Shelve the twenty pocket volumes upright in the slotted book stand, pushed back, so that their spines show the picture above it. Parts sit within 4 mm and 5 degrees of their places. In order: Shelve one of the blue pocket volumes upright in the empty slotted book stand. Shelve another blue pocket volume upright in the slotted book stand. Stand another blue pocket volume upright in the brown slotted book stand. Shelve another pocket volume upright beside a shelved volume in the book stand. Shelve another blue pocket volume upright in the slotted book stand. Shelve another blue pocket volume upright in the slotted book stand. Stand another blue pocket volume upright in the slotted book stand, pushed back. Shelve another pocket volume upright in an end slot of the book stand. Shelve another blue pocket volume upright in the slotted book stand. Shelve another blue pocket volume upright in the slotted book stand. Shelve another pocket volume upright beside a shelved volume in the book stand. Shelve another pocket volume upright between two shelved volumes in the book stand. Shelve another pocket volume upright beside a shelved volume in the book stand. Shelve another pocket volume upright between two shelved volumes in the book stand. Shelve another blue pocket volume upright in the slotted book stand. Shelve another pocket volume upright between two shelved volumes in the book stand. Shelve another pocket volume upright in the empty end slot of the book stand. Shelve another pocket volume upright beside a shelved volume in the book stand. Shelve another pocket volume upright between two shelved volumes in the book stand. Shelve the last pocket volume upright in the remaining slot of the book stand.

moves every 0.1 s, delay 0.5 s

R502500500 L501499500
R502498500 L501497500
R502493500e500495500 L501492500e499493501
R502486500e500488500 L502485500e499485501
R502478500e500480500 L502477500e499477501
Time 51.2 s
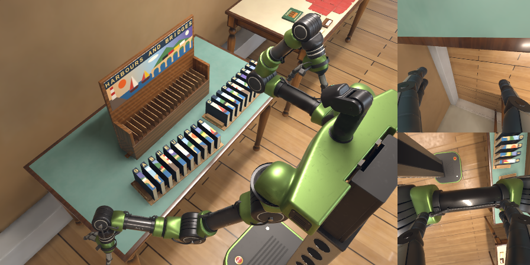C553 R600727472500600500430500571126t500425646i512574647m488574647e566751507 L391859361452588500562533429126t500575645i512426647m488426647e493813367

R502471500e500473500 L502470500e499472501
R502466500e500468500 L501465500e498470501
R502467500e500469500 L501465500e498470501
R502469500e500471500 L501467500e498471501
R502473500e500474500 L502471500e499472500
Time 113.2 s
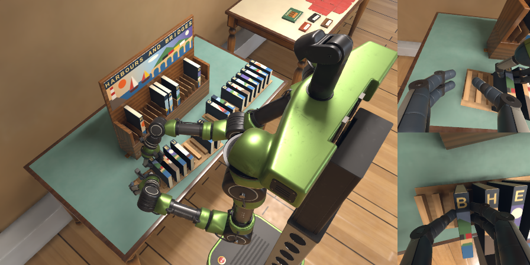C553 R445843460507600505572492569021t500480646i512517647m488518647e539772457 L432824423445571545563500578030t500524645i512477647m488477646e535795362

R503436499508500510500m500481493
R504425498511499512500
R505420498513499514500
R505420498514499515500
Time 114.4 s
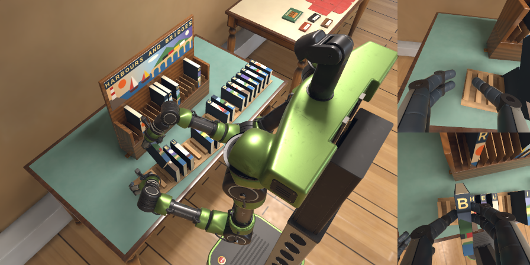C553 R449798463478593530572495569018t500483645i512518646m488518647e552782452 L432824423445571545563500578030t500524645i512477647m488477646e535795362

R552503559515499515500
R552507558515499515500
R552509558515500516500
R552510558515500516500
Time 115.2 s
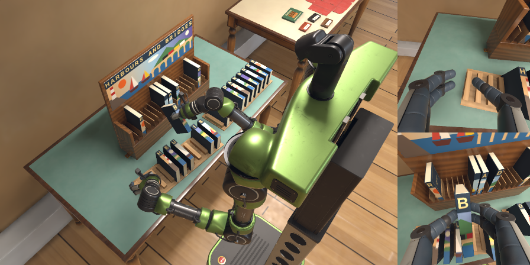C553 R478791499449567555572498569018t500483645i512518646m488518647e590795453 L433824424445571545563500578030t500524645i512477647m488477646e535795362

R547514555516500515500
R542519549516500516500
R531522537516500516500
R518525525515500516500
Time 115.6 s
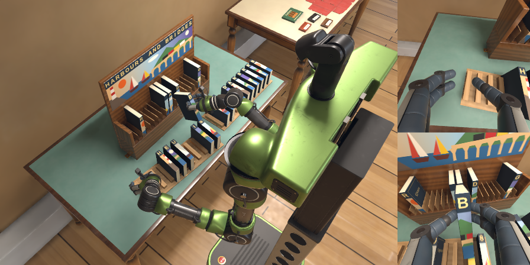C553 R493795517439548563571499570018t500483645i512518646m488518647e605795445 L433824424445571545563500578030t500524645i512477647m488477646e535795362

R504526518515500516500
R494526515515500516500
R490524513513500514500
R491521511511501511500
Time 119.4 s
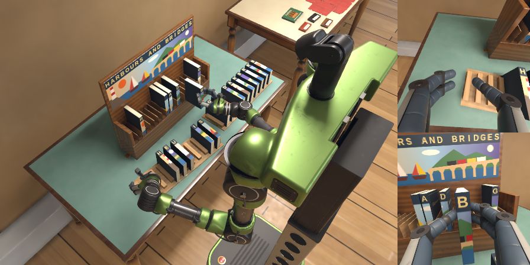C553 R502811541429496570570500571018t500482645i512517646m488517646e603795445 L433824424445571544563500578030t500524645i512477647m488477646e535795362

R498500504
R491499509t500520492i500481492
R490499509
hold
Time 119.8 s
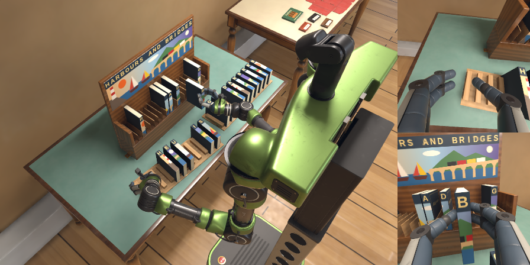C553 R502811541429495570570500571018t500482645i512517646m488517646e603795445 L433824424445571544563500578030t500524645i512477647m488477646e535795362

hold
hold
hold
hold
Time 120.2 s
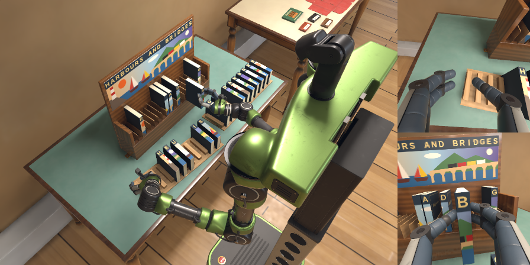C553 R501811543428491569569500572018t500482645i512517646m488517646e601795448 L433824424445571544563500578030t500524645i512477647m488477646e535795362

hold
R489500508
R477501518500499500500
R464502528
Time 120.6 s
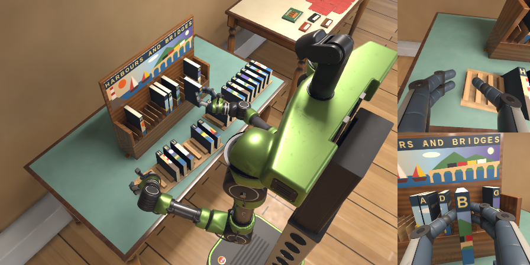C553 R500811544428491569569500572018t500482645i512517646m488517646e600795449 L433824424445571544563500578030t500524645i512477647m488477646e535795362

R457503534
R457503534
R461503531t500516494i500486494m500486495
R472502522t500505498i500495498m500495498
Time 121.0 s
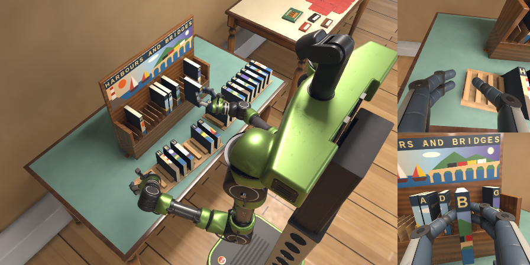C553 R499812545428491569569500572018t500482645i512517646m488517646e598795452 L433824424445571544563500578030t500524645i512477647m488477646e535795362

R482501514t500499500i500501500m500501500
Rt500498500i500502500m500502500
R498500501t500497500i500503500m500503500
R506500495t500497500i500503500m500503500
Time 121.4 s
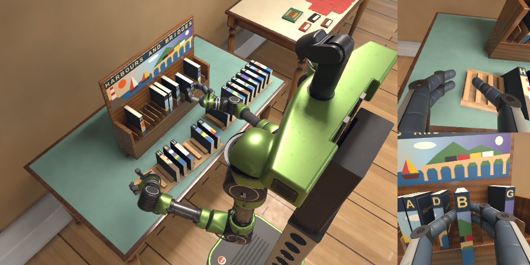C553 R485813555428491569569500573018t500482645i512517646m488517646e587793466 L432824424445571544563500578030t500524645i512477647m488477646e535795362

R513500489t500498500m500502500
R520501484497500497500
R523501480494500494500m500501500 L501499500
R527502474490501489500t500499500i500501500 L503499503499500499500
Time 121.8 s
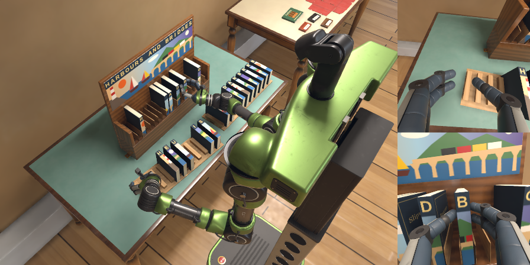C553 R480814560428491568569500573023t500479645i512519646m488519646e583791471 L433824424445571544563500578030t500524645i512477647m488477646e535795362

R529503468487501485500 L506499507497501498500
R528505462484502482500 L511499516495501496500
R525506458483502481500m500501500 L515500524493502495500
R521507456483502481500 L518501531492502493500
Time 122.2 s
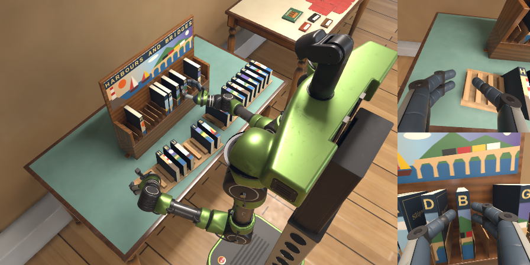C553 R483814557428493569569500573027t500477645i512522646m488521646e588793465 L433824424445571544563500578030t500524645i512477647m488477646e535795362

R518508456483502481500 L520501535492502493500
R515509458482503481500 L521502538491502492500
R512511459482503480500 L521502539491502492500
R510512461482503480500 L521503539491502492500
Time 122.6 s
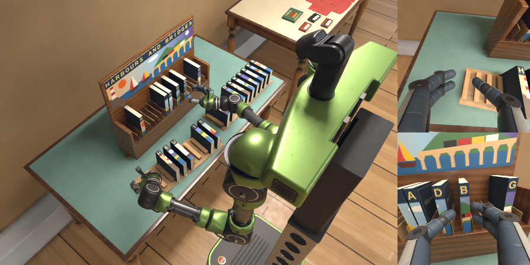C553 R491816547429515569569499572029t500476645i512523646m488522646e597795453 L435824427447574542564501577030t500524645i512477647m488477646e533795362

R507512463482502480500 L521504539491502492500
R505512465482502480500 L521505539492502492500
R502513467482502480500 L521506539492502492500
R499513469482502480500 L521507539492502493500
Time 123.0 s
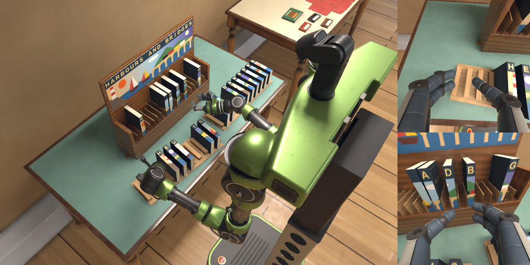C553 R497819533436542565570498571029t500476645i512523646m488523646e604795445 L441825438454581536565503576030t500524645i512477647m488477646e529795364

R497513471482502480500 L521507538491502493500
R496512474482502480500 L520508536491503493500
R495512478482502480500 L517509533491502492500
R496511484482502480500 L511510525492502492500
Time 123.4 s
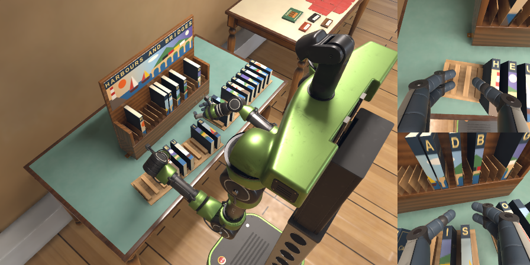C553 R499824521449566555571496570029t500476645i512523646m488523646e604795446 L447827450462588528567505574030t500524645i512477647m488477646e522795370

R498510489482502481500 L506510517492502492500
R499509494485502483500 L502509510493502493500
R500508496488501487500 L500507505494502495500
R501505498492501491500 L500505501
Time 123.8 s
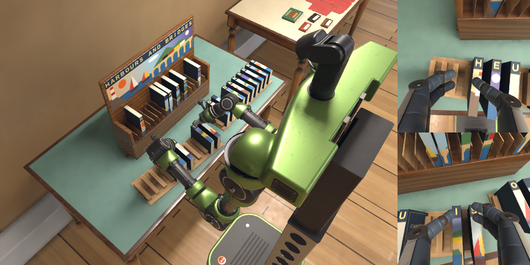C553 R498829512467585541572494569029t500476645i512523646m488523646e597795451 L454829462470593520569507572030t500524645i512477647m488477646e517793378

hold
hold
hold
hold
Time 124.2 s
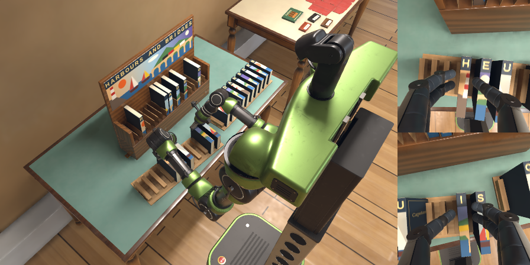C553 R497833508485596526572493569029t500476645i512523646m488523646e587794458 L456833467478597512571508570030t500524645i512477647m488477646e512791385

hold
hold
hold
hold
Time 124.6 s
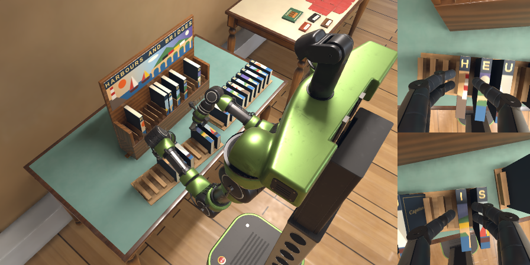C553 R498834508491598520572492569029t500476645i512523646m488523646e585793460 L456834468480597510572508569030t500524645i512477647m488477646e511790385

hold
L500500499
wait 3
R498511501495500496500 L498509501495499495500
R495521503491501491500 L496519503490499490500
R495527504487502488500 L495525504487499487500
R496526503487502487500t500504500i500496500m500497500 L496525503487499487500t500497500i500504500m500503500
R499519501490501491500t500507500i500493500m500493500 L498519501490499491500t500490500i500505500m500510500
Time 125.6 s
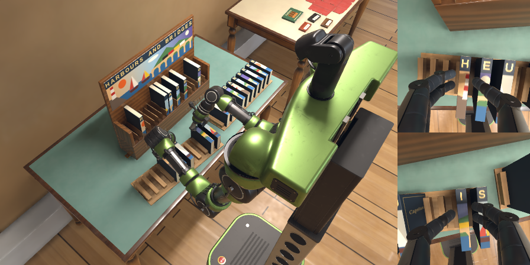C553 R498834508491598520572492569029t500476645i512523646m488523646e585793460 L455834467480597510572508569030t500524645i512477647m488477646e511790386

R500512499t500505498i500496499m500496499 L501512499i500505500m500506500
R502506498498500498500t500512495i500490497m500491497 Lt500501500i500505500m500505500
Rt500520491i500485494m500486495 Lt500497499i500504499m500504499
R502503499t500520491i500484494m500485494 L501501499t500487495i500510496m500511496
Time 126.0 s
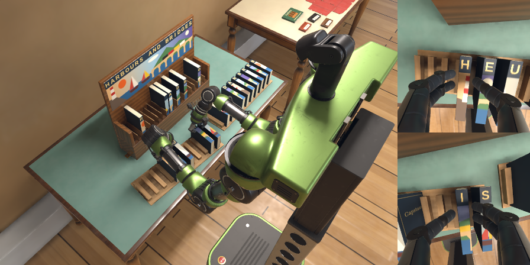C553 R497840509500599511572492569029t500476645i512523646m488523646e578791465 L454840468489599500572508569030t500524645i512477647m488477646e504786393

R502500499m500484494 L500499500501500500500t500478491i500515494m500516494
R503489499502500503500i500484494 L501494500503500503500t500477489i500516493m500518493
R503476499505500507500t500519492 L501488499506500506500i500517493
R503457498509500511500 L502481498510499511500m500519492
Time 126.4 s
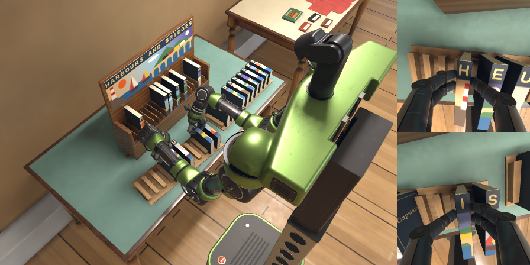C553 R496844509506600505572492569019t500482644i512518646m488518645e575790467 L454844468495600493572508569022t500520646i512481647m488482647e502785395

R503444497513499515500 L503475497513499514500i500518493
R503433496515499517500 L504472497515499516500
R503429496516499517500 L503469497516499518500
R503427497516499517500 L503469498517498518500
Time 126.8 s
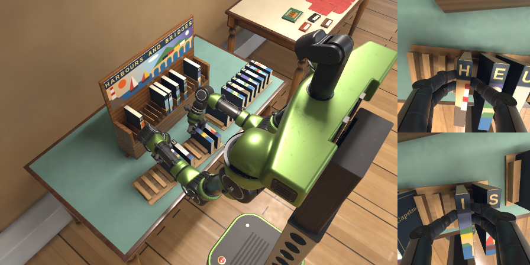C553 R496843509506600506572491569018t500483644i512518646m488518645e577791466 L454844468494600495572508569018t500517645i512482646m488482647e504786394

R503429499516499518500 L502469498517498518500
R506433502517498518500 L502471497517498518500
R510440508517498518500 L502473497517499518500
R516450518517499518500 L501475496516499519500
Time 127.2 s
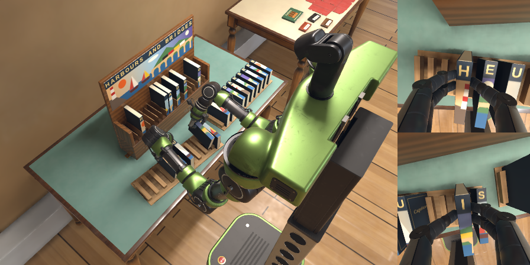C553 R497826509490598520573494568018t500483644i512518646m488518646e584793461 L455836468479597508570509571018t500517644i512482646m488482647e512791385

R522460528517499518500 L500477495517498519500
R526472537517499518500 L498480494517498519500
R528482542517499518500 L497482493517498518500
R528493546517499518500 L495484492517499518500
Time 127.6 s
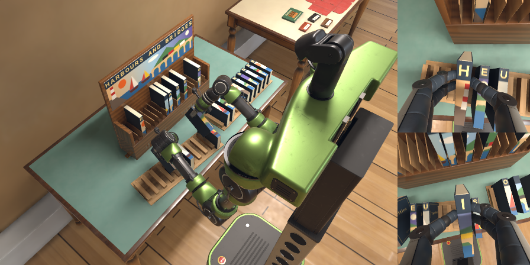C553 R497804509471589536573495569018t500483644i512518646m488518646e589794457 L454827468461588525567509574018t500517644i512482646m488482647e521794375

R528502547517499518500 L494486491517499519500
R528510548518499518500 L493488491517498519500
R527516547518500518500 L494489492517498519500
R526521544518500519500 L495490494517498519500
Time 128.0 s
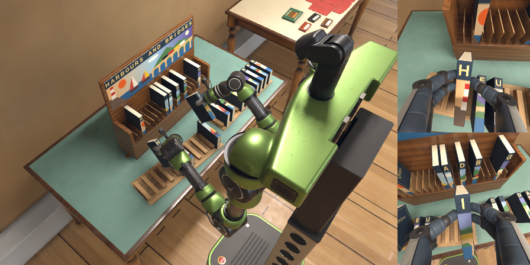C553 R503792518455573551572497569018t500483644i512518646m488518646e597795452 L454820467444573539564508576018t500517644i512482646m488482647e529795366

R523525539518500519500 L496492495517498519500
R517528530518499519500 L497494497517498519500
R509530521518500518500 L496495499517498519500
R499531516517500518500 L492497503517498518500
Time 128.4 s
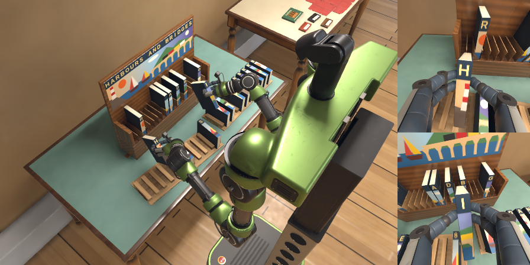C553 R511792534441553561571499570018t500483644i512518646m488518645e602795446 L451816465431552550562506578018t500517644i512482646m488482646e536795358

R491530514517500518500 L487498507516498518500
R489527513515500515500 L485498509514498516500
R490523510512500512500 L486498507511498513500
R494514507 L491497504
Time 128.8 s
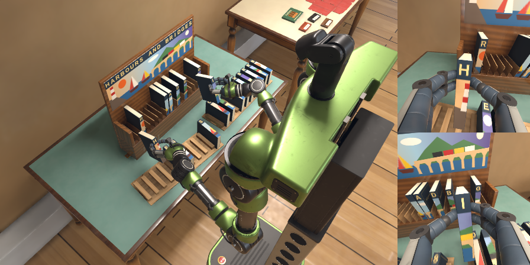C553 R517800546432528568570500571018t500483644i512518646m488518645e603795443 L450813465422527557560503580018t500517644i512482646m488482646e539795354

R498507502504500504500 L496497501504499505500
hold
hold
hold
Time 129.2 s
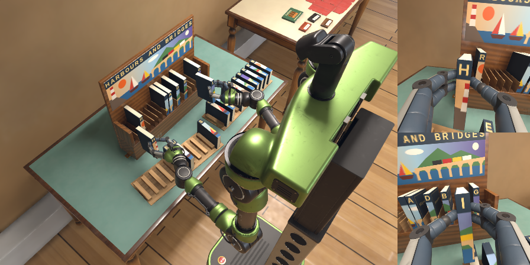C553 R514809551429503570570501571018t500483644i512518646m488518645e601795447 L446812468419503558558500581018t500517644i512482646m488482646e536795357

hold
R499497499502500502500 L501499499501499501500
R497496499503500503500t500518493i500483493m500484494 L500498500501498502500
R491496503503500503500 L494498505
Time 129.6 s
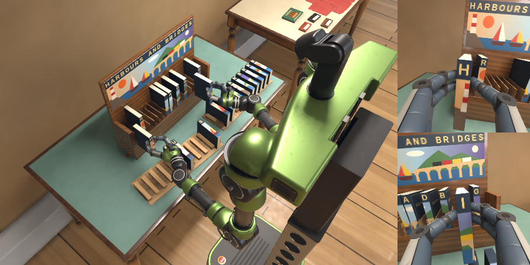C553 R513812552429496570570501571018t500483644i512518646m488518645e601795449 L444811468418496557557500582018t500517644i512482647m488482646e535795358

R486498508 L488497509
R487498509 L488498509
hold
hold
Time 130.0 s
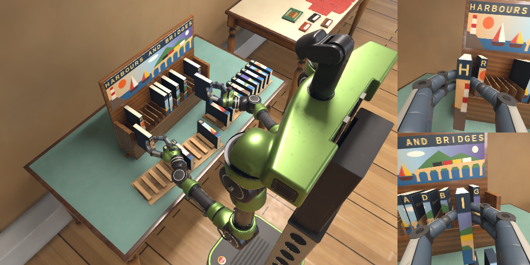C553 R513811552429495570570501571018t500483644i512518646m488518645e601795449 L444811468418496557557500582018t500517644i512482647m488482646e535795358

hold
hold
hold
hold
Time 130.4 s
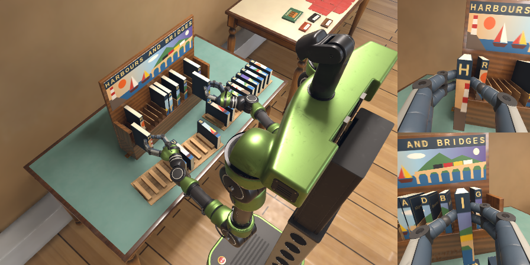C553 R509811555429493570570501571018t500482644i512518646m488518645e599795453 L441811471417495555556500583018t500517644i512482647m488482646e532795362

hold
R490500508501499501500 L489500508
R478501518 L478502516
R465502528502499501500 L467504525
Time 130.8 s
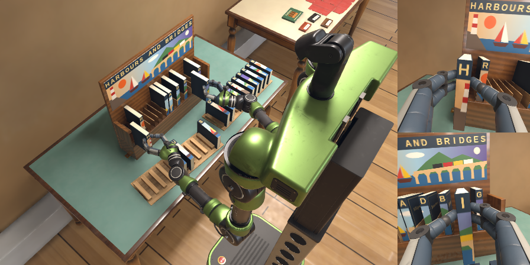C553 R509811555429493570570500571018t500482644i512518646m488518645e599795453 L441811471417495555556500583018t500517644i512482647m488482646e532795362

R457504534501499501500 L463506529t500484494i500514495m500514495
R457504534 L469505524t500494498i500505498m500505498
R461503530t500514495i500487495m500488496 L478503517t500501500i500499500m500499500
R472501521500500500500t500505499i500496499m500496499 Lt500502500i500498500m500498500
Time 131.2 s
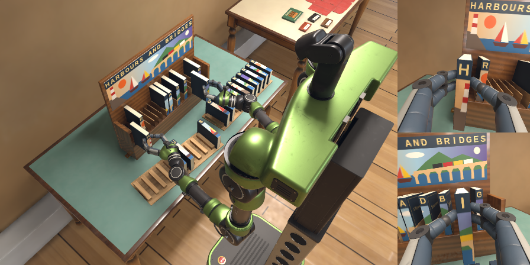C553 R507811556429492570570500572018t500482644i512518646m488517645e597795456 L439811472417495555556500583018t500517644i512482647m488482646e530795364

R483499513t500499500i500501500m500501500 L498500500t500503500i500497500m500497500
R492499505t500498500i500502500m500502500 L509504491499499499500t500503500i500497500m500497500
R498500500t500498500i500502500m500502500 L516509483498498497500
R506500494 L513515479497497495500i500498500
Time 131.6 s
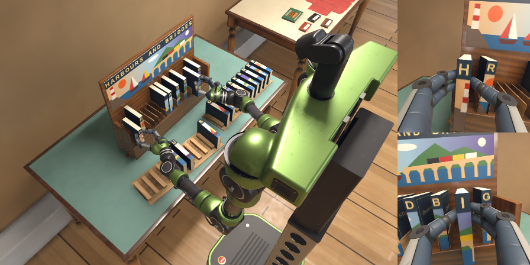C553 R494813567428491569569500572018t500482644i512518646m488518645e588792471 L428813481417494555556500583020t500518645i512481647m488482646e521794374

R513500489500500499500 L503518478497496494500t500501500m500499500
R518500485498500497500 L493519484t500501500
R519501482495500494500t500499500i500501500 L486516493t500502500
R517502474491501490500i500502500m500501500 L478511506
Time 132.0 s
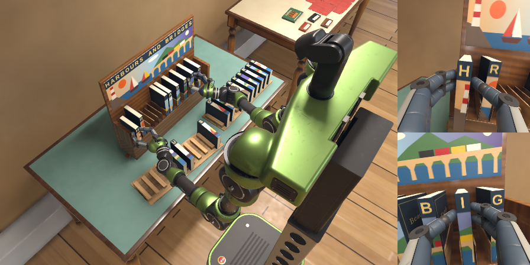C553 R489813571428491569569500572023t500480644i512520646m488520645e584790476 L428814481417495555555500583027t500522645i512478647m488478646e522794373

R514503464487501486500t500498501m500502501 L472505515
R507504451485502484500t500498501 L477502515t500501501
R499505439485502483500i500501500 L488500508499499499500t500501501i500501500
R492506431485502483500t500499500 L505500495498500497500
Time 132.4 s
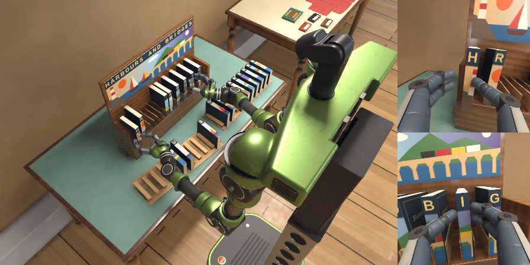C553 R492813568428493569569500572024t500479644i512520646m488520645e588792471 L429820475415501552552500585029t500523645i512477647m488477647e524795371

R487506427484502483500t500499500m500501500 L518499484496500495500t500501501
R484507427484502483500 L530499473494502492500
R481507428484502483500 L536499464492502489500
R479509429484502483500 L537499457491503487500
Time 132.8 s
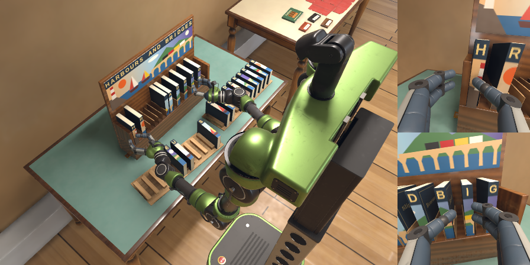C553 R496815557429513569570499572028t500477645i512522646m488522646e595795457 L421822479415501552552500585031t500524645i512477647m488477647e517793377

R477509431484502482500 L534499453491502486500
R474511433484501482500 L529500453490502486500
R472511435484501482500 L525500455490502486500
R470512436483502482500 L520500458490503486500
